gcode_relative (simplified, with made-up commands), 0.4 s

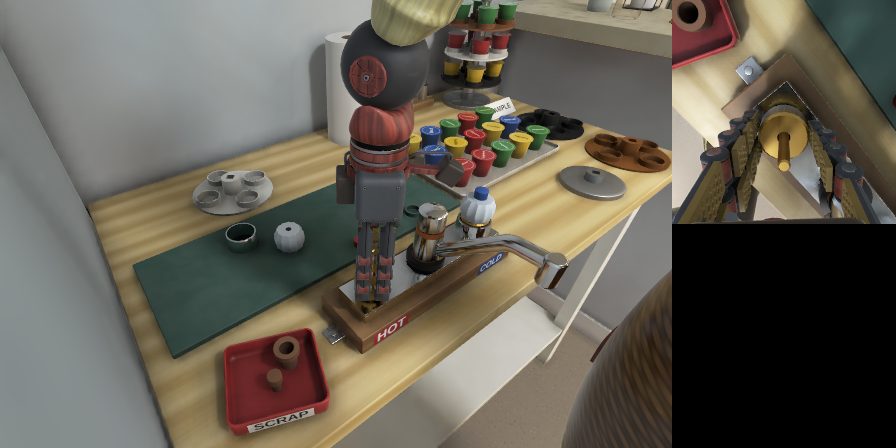R 447 194 88, 0 0 -100, 79 -61 0, 45. Camera 174 451 471, 63 -46 -62, -60 -80 -2

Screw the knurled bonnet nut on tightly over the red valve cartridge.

G91 G1 X-0.2 Y0.0 Z-0.3 A0.1 B0.3 C-47.2 S39.4
